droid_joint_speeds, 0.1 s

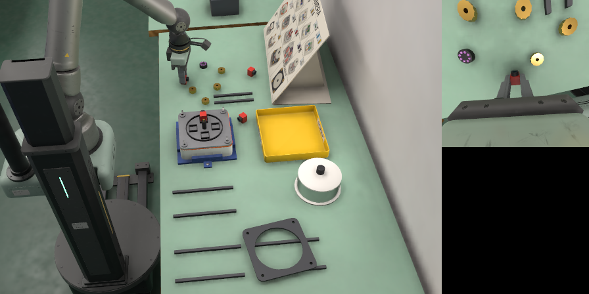R joints 26 19 -38 122 17 44 27, 250 -348 825, 0 1 -100, -98 19 0, 19. Torso joints 383. Base. Camera -1079 -398 1912, 67 -3 -74, -8 -100 -3

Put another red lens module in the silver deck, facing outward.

[-0.06, -0.12, -0.07, -0.03, -0.12, 0.12, 0.09, 1.00, 0.001, 0.000, 0.000, 0.00]
